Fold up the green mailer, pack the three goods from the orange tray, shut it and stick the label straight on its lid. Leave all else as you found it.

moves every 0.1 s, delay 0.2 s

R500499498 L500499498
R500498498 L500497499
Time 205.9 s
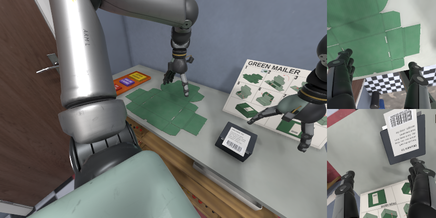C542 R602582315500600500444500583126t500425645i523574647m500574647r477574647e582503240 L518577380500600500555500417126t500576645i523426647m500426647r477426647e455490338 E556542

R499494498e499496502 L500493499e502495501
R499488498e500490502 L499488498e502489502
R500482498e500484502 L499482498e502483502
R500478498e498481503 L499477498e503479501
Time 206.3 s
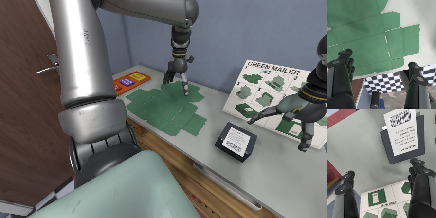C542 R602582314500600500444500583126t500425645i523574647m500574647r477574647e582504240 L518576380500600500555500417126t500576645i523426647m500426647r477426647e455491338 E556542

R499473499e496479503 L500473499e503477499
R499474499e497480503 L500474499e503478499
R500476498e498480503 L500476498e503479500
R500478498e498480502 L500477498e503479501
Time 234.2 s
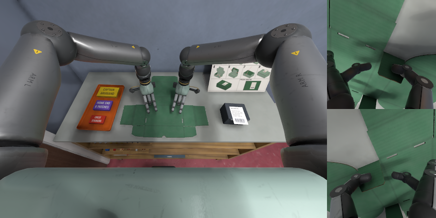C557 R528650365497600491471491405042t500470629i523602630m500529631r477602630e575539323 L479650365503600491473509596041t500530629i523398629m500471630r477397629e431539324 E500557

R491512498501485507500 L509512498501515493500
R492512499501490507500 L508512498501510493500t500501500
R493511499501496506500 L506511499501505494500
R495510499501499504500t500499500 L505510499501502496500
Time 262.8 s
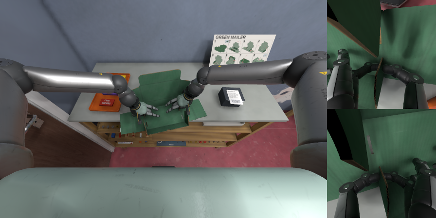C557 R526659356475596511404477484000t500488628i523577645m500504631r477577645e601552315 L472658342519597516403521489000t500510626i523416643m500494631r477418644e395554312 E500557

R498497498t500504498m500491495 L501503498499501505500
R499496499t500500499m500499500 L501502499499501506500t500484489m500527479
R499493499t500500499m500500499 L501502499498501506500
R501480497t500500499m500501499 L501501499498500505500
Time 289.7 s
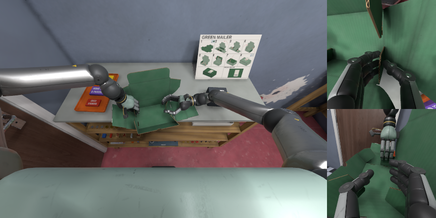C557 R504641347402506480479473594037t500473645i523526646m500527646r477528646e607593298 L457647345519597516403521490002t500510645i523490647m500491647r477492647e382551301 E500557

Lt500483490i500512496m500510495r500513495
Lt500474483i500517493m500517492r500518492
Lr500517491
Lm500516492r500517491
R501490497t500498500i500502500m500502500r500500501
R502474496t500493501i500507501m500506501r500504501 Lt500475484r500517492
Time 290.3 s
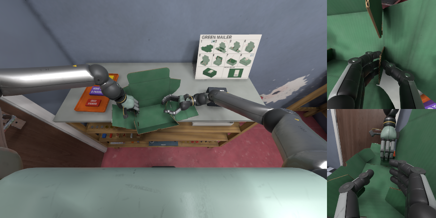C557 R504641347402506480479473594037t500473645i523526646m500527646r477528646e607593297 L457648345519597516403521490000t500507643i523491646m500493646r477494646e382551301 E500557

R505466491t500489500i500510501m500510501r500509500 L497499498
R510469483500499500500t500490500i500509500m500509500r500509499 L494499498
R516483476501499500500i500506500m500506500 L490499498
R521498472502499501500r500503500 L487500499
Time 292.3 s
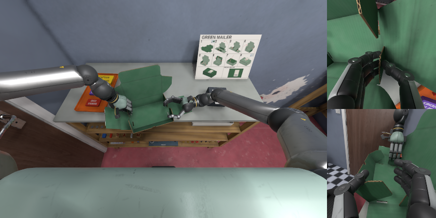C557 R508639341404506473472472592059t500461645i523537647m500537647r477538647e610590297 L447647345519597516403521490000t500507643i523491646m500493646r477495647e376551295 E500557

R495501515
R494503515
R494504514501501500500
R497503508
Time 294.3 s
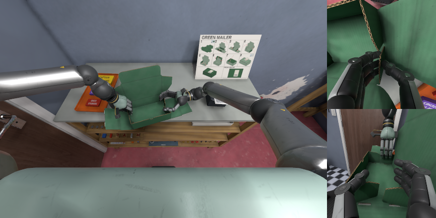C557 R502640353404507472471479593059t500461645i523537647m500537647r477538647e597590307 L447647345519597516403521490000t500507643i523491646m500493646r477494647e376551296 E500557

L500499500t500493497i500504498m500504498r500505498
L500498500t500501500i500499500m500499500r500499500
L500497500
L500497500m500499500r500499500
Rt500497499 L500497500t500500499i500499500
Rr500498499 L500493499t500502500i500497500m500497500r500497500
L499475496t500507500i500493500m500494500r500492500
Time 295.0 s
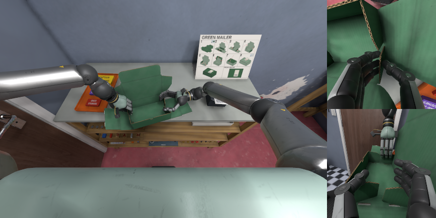C557 R502640353404507472471479593059t500461645i523537647m500537647r477538647e597590307 L447647345519597516403521490001t500510644i523490646m500491646r477492647e376551295 E500557

L495458492500499499500t500503500i500499500m500499500r500497499e491480488
Rr500499500e499503499 L482459484499496490500t500505500i500497500m500497500r500495499
L468471477498494481500t500507501i500495500m500494500r500494500
L458480472497492475500t500510501i500491500m500491500r500490500
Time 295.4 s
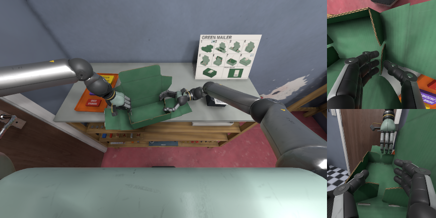C557 R502641353404507472471479593059t500461644i523537647m500537647r477537646e597590307 L446637344520597517403522490009t500514644i523485646m500487646r477487647e374546292 E500557

L455487472497492474500t500512500i500489500m500489500r500489500
Rt500496501r500499501 L456500474499495476500t500513500i500488500m500488500r500488500
Rr500499501 L457511475502497478500t500513500i500488500m500488500r500488500
Rt500497501 L458522476504498480500t500513500i500488500m500488500r500488500
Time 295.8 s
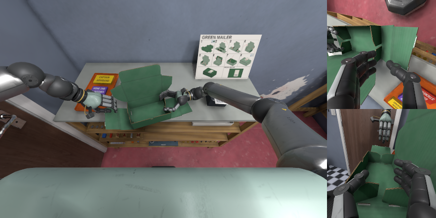C557 R502640353404508472471479593059t500461644i523537647m500537647r477538646e598589307 L431626333548586517417551479025t500522645i523478646m500479646r477479646e358549259 E500557

L462529479505499483500t500510500i500491500m500490500r500490500
L473539486505500485500i500495500r500494500
L487547493504500487500
L502549500503500489500
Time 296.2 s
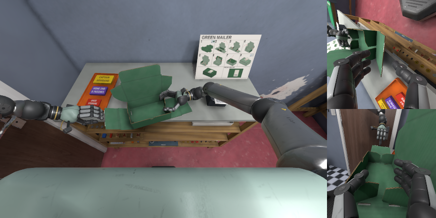C557 R502640353404508472471479593060t500460645i523537647m500537647r477539647e598589308 L413635323571567523436574480052t500536645i523464646m500466647r477465647e356551237 E500557

L512543503503500490500
Rt500498500r500498500 L512526502502500494500
L506508501501499498500
Rr500498500
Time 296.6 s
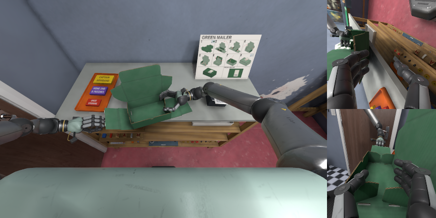C557 R502640353404507472471479593060t500460645i523537647m500537647r477538647e598589307 L412654322582552525451586484058t500539645i523463646m500463647r477463647e356556249 E500557

hold
L501500500
hold
Rr500498499 L508495501500500501500
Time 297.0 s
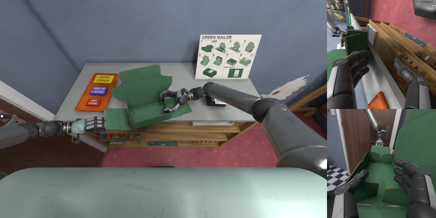C557 R502640353404507472471478593060t500460645i523537647m500537647r477538647e598589307 L413656322583550526452587485059t500539645i523463646m500463647r477463647e357557251 E500557

Rt500498499 L520486503500500502500
L526478505499500504500
R502509496 L524472506498500504500
L522470506499500504500
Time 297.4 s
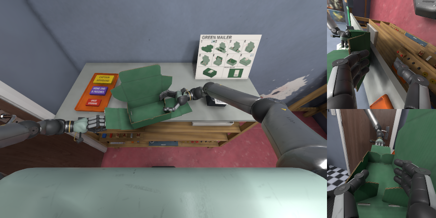C557 R502640353404507472471478593059t500461645i523537647m500537647r477537646e598589307 L418653323582552526451586484059t500539645i523463646m500463647r477463647e357556250 E500557

Rt500497500 L524472507499500504500
L527475508499500503500
L530478509
L529484509
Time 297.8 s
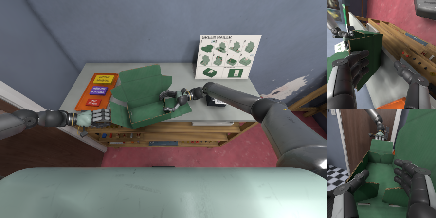C557 R502640353404507472471478593058t500462644i523537647m500537647r477538646e598589307 L428641326578557526446582483059t500539645i523463646m500463647r477463647e356554246 E500557

Rt500496501r500498501 L524491507
L520495506
L519496506
Rr500498500 L519498506
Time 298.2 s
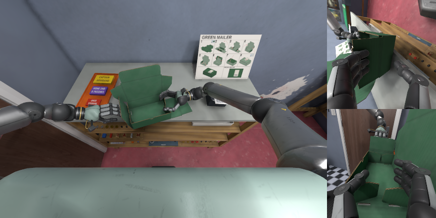C557 R502640353404507472471478593059t500461645i523537647m500537647r477538646e598589307 L439635330578558525445582482059t500539645i523463646m500463647r477463647e356554249 E500557

L519502505e502499518
L519506505e504501520
L519506506
Rr500499500 L516510504t500499500i500501500m500501500r500501500
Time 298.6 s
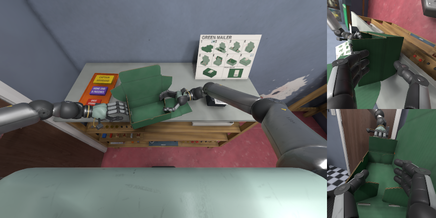C557 R502640353404507472471479593060t500460645i523537647m500537647r477537647e598589307 L447636332578557525446582482058t500539645i523463646m500463646r477463646e357554255 E500557

L510513503t500495500i500503500m500503500r500503500
L506514501t500487498i500507499m500507499r500507499
L503512500t500477494i500512498m500512498r500513498
L502509500t500477494i500514498m500514498r500514498
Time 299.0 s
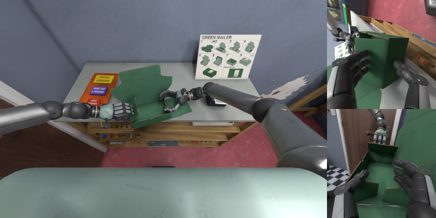C557 R502640353404507472471479593059t500460645i523537647m500537647r477538647e598589307 L452640334578557525446582483056t500537645i523463646m500463646r477463646e359556262 E500557

L501507500t500481494i500513498m500513498r500513498
Lt500493499i500505500m500506500r500506500
L504501501t500503502i500499501m500499501r500500501
Lt500509503i500495501m500495501r500496501
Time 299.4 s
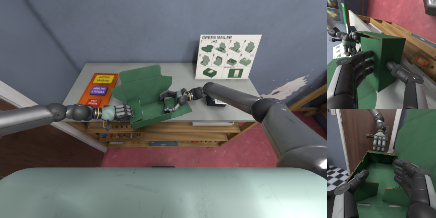C557 R502640353404508472471479593060t500460645i523537647m500537647r477538647e598589307 L452644334578557525446582482027t500520641i523475645m500475645r477475645e360557264 E500557

Lt500509503r500496501
Lt500508503i500496501r500496501
Rt500498499r500498499 Lt500506502i500497501m500497501r500497501
Lt500505501
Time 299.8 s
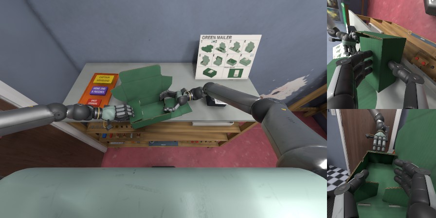C557 R502640353404507472471479593060t500460645i523537647m500537647r477538647e598589307 L453644334578557525446582482037t500526643i523471646m500471646r477471646e360557264 E500557

L502501499t500504500i500498500
Rr500499500 Lt500504500m500499500r500499500
Rt500496500 Lm500499500
hold
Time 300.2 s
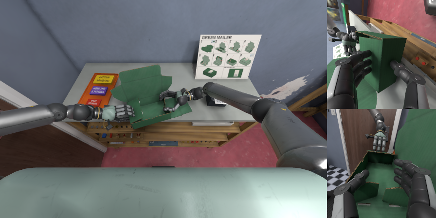C557 R502640353404507472471479593058t500462644i523537647m500537647r477537646e598589307 L453644334578557526446582482044t500531644i523469647m500469647r477469647e360557264 E500557

Lt500498500i500502500m500501500r500502500
Rr500499501 L502501500499501504500t500496500m500502500
Rt500495501 L503502500497500509500t500495500i500503500m500503500r500503500
L503502500496500513500i500503500m500504500r500504500
Rr500499500 L503502501495500514500i500504500
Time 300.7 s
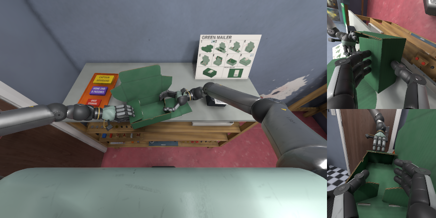C557 R502640353404507472471479593058t500462644i523537647m500537647r477538646e598589307 L453644334577558525444581482045t500531644i523468646m500468647r477468647e360557265 E500557

L503503501495500514500i500503500
L503504500495500515500t500496499i500504499m500504499r500504499
L503503500495500515500
L503503501495500516500i500503500m500503500r500503500
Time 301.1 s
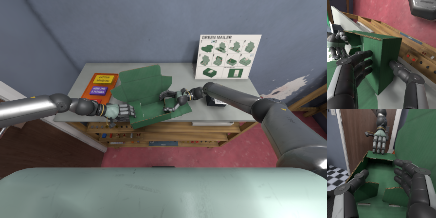C557 R502640353404507472471479593060t500460645i523537647m500537647r477538647e598589307 L453645334565573521430568477039t500528644i523471646m500471646r477471647e361555270 E500557

Rt500497500 L502503501495500517500t500498500
L503503501494500518500r500502500e521488538
L503504501494500518500
L503504501494500519500
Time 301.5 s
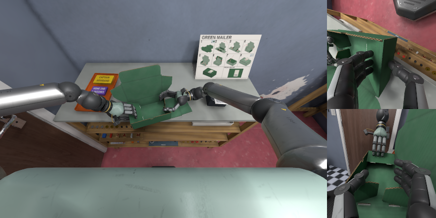C557 R502640353404507472471479593060t500460645i523537647m500537647r477538647e598589307 L454646334547587515417550473033t500525644i523474646m500474646r477474646e366553281 E500557

L502504501494500519500
L502503501494500519500
Rr500498500 L502504501494499519500e543489540
L501504501495499519500t500498500i500503500m500503500r500503500e546490537
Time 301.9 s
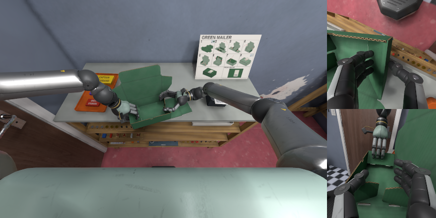C557 R502640353404507472471479593060t500460645i523537647m500537647r477538647e597589307 L455648335524597507408525471032t500524644i523474646m500474646r477474646e378548297 E500557

L500503500496500515500e537494527
L498503499498500508500t500498500
L497505499499500503500t500498500i500502500m500502500r500502500
L496505499499500502500t500498500i500502500m500502500r500502500
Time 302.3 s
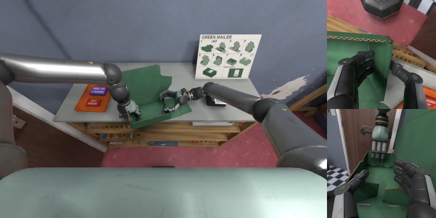C557 R502640353404507472471479593060t500460645i523537647m500537647r477537647e597589307 L455649335500600500405500470030t500523644i523476646m500476646r477476646e394544311 E500557

Rt500497499r500499499 L496505499t500498500i500502500m500503500r500502500
L497505499500500502500t500498500i500503500r500502500
Lt500498500r500502500
L498502499m500502500r500502500
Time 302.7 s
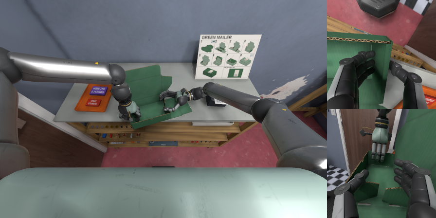C557 R502640353404507472471479593059t500461645i523537647m500537647r477537647e598589307 L454651334496600499405496470026t500521644i523477646m500477646r477478646e396545313 E500557

hold
R499500500500500500500r500500501 L500500500500500500500r500502500
Rt500495501
Lt500498500i500503500m500503500r500503500
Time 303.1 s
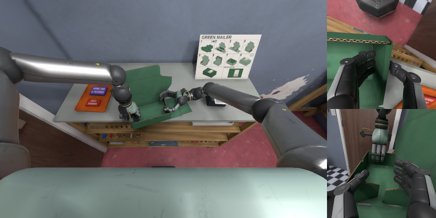C557 R502640353404507472471478593058t500462644i523537647m500537647r477537646e597589307 L454651334495600499405495470023t500519644i523478646m500478646r477478646e396545313 E500557

R500501497 Lt500497499i500503500r500503500
Rt500499500 Lt500496499i500504500m500504500r500503500
Rt500499500 L499500499t500494498i500504499m500504499r500504499
Rt500504500i500498500m500498500r500498500 Lt500493498i500505499m500505499r500505499
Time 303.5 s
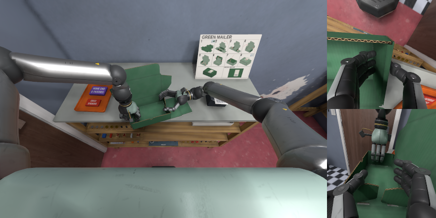C557 R502639353404508472471478593062t500458645i523537647m500537647r477538647e598589306 L454651334495600499405495470022t500519644i523479646m500479646r477480646e396545312 E500557

R500503497t500509499i500496499m500496499r500496499 Lt500493498
R500507495t500512498i500494499m500494499r500494499 L497501498t500492498i500506499m500506499r500506499
R500511493499501500500t500510499i500496500m500496500 L495502498t500491497i500506498m500506498
R500510493498501500500t500505500i500499500m500499500r500497500 Lt500491497i500507498m500507498r500507499
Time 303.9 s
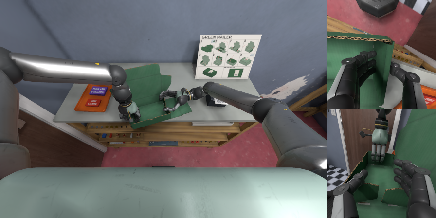C557 R502640353404507472471478593059t500460645i523536647m500536647r477537647e598589306 L454651334496600499405495470020t500518644i523480646m500480647r477481646e396545312 E500557

Rt500499500i500502500m500502500r500499500 L497502498499499501500t500491497r500507498
R500509497t500496501i500503500m500503500 Lt500490497i500508498m500508498r500508498
Rt500494501m500503500r500499500 Lt500490496
Rt500494501i500502500r500500501 Lt500489495i500509497m500509497r500509497
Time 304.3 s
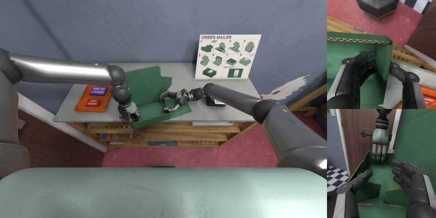C557 R501640352404507472472479594046t500470644i523533646m500533646r477536646e598590306 L453651334496600499405496470019t500517644i523480646m500480647r477481646e396545313 E500557

Ri500502500m500502500 Lt500488495
Rt500495500
Lt500487494i500510497m500510497r500510497
Rt500495500
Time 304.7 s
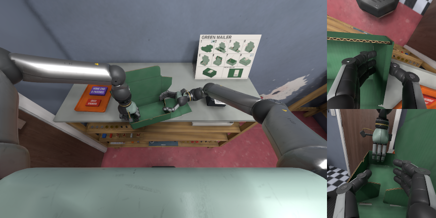C557 R501640352404507472471479594051t500468644i523535646m500536646r477538647e598590306 L453651334496600499405496469018t500517644i523481646m500481646r477481646e396545313 E500557

Lt500485494m500511497r500511497
Rt500495501 L496502498500500499500
L495501498502500493500t500484492i500511496m500512496r500512496
L495499497504500487500
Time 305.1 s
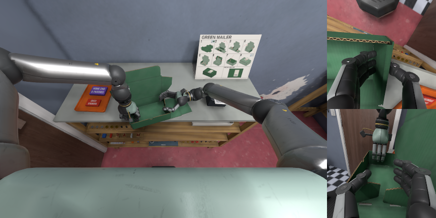C557 R501640352404507472471479594052t500467644i523536646m500536646r477538647e598590306 L453651334496600499405496470018t500516644i523481646m500481646r477481646e396545313 E500557

Rt500495500r500500499 L494498497505500485500t500483492i500513496m500513496r500513496
L495496498505500484500
L496495498505500483500t500484493i500515495m500515495r500515495
L497495498505500483500i500514495m500515495r500515495
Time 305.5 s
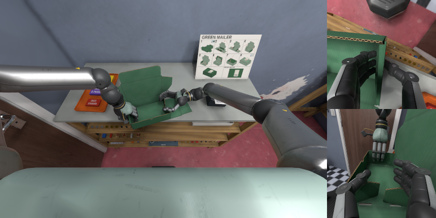C557 R501640352404507472471479594053t500466645i523536646m500536646r477537647e598590306 L453651334514599505406515470013t500512642i523482646m500482646r477482646e384547303 E500557

L498495499505500483500t500485494i500514495m500514495r500515495
L498495499505500483500t500486494i500512496m500512496
L498495499506500483500t500485494m500513495r500513495
L498495499506500484500t500485493i500514494m500514494r500515493
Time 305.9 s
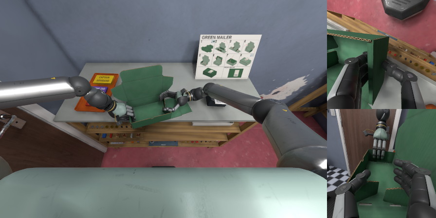C557 R502640352404507472471479594054t500465645i523536646m500536646r477538646e598589306 L452649334538592512413539472003t500508640i523487645m500487646r477487646e370551288 E500557

L498496499504500490500i500515493m500515493r500516493
L499497500501500497500
L502497501498500505500t500484492i500517492m500517492r500517492e506494513
L503498502496500511500
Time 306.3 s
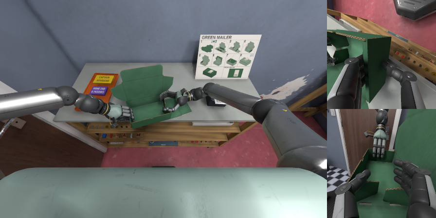C557 R502640352404507472471479594054t500465644i523536646m500536646r477538646e598589306 L451649333551584517420554474004t500508640i523486646m500486646r477486646e364554276 E500557

L504500502496500515500
L504501502495500516500
L504501503495500517500
L504501503495500517500
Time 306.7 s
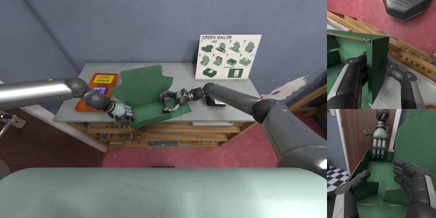C557 R502640352404507472471479594054t500465644i523536646m500536646r477538646e598590306 L452649333534593511411536471003t500508641i523487646m500487646r477488646e369551286 E500557

L504501502495500517500i500514494m500514494e537487539
L504502502495500517500
L504504502495500518500
L504506502495499517500t500480489i500511495m500511494r500512494
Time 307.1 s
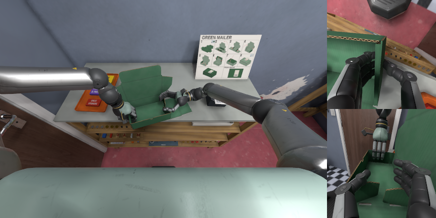C557 R502640352404507472471479594054t500465644i523536646m500536646r477538646e598590306 L452651334510599503405511470003t500510642i523489645m500489645r477489645e382547302 E500557

L504507502495499517500
L503509502495500515500e549498525
L502508502497500509500t500477488i500508497m500509497r500510496
Lt500475486i500509497m500509497r500509497
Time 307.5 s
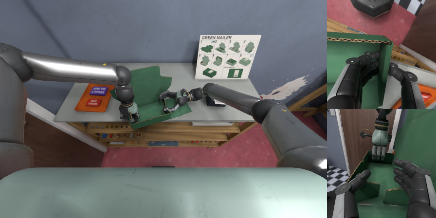C557 R501641352404507472472479594054t500465644i523536646m500536646r477538646e598590307 L453652334486599495406485470004t500512643i523491644m500491643r477491643e401546316 E500557

L500507501500500501500
hold
hold
L499505500502500492500
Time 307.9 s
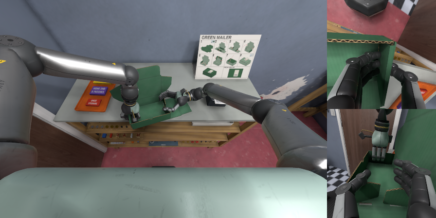C557 R501640353404507472472479594053t500466644i523536646m500536646r477538646e598590307 L453652334480598494407479470004t500513643i523491643m500491643r477491643e409544320 E500557

L498503500505500485500
L497502499506500482500
L497500499506500482500
L498498499505500482500
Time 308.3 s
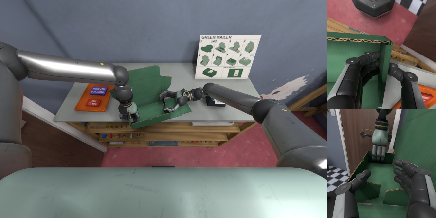C557 R501640352404507472471479594053t500466644i523536646m500536646r477538646e598590307 L452652334494600498405493470004t500512643i523491644m500491644r477491644e400544315 E500557

L499497499505500481500t500478488i500512495m500512495r500512495
L499495499506500482500
L499494499506500482500e466507462
L499494499506500482500t500480489i500514493m500514493r500514493e471507460
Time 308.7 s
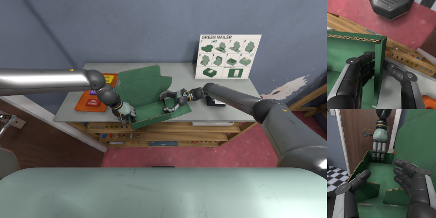C557 R501640352404507472471479594054t500465644i523536646m500536646r477538646e598590306 L452651334520598506407521470003t500510642i523489645m500489645r477489645e381547300 E500557

L499495499506501482500e474508459
L498495499506501481500
L498495499505500483500t500483491i500516492m500516492r500516492
L499496499504500489500
